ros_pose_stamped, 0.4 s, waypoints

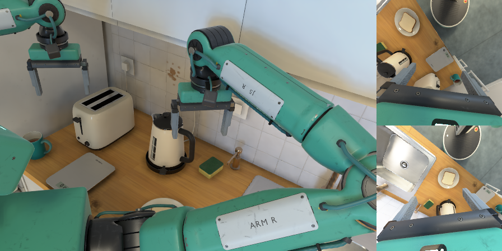R 297 -405 1373, 0 0 -100, 0 100 0, 110. L 496 -72 1385, 0 0 -100, 0 100 0, 110. Camera -225 -245 1777, 79 -20 -58, -19 -98 7
right_pose: {position: {x: 0.2966, y: -0.4050, z: 1.3732}, orientation: {x: 0.000, y: -1.000, z: -0.001, w: 0.000}}
right_gripper: {position: 0.1100}
left_pose: {position: {x: 0.4963, y: -0.0724, z: 1.3851}, orientation: {x: 0.000, y: -1.000, z: -0.001, w: 0.001}}
left_gripper: {position: 0.1100}

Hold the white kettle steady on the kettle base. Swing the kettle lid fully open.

right_pose: {position: {x: 0.3129, y: -0.4078, z: 1.3259}, orientation: {x: -0.125, y: -0.990, z: -0.034, w: -0.051}}
right_gripper: {position: 0.1040}
left_pose: {position: {x: 0.5120, y: -0.1037, z: 1.3551}, orientation: {x: 0.016, y: -0.990, z: 0.127, w: 0.053}}
left_gripper: {position: 0.1020}
